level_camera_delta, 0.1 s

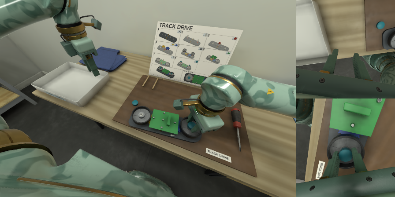R 170 363 160, 0 100 0, -18 0 98, 29. L -218 234 333, 0 100 0, 72 0 -69, 35. Base. Camera 425, 0 78 63, 100 0 0

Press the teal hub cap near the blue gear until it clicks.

R500490500500500500471 L500499500 B500500500
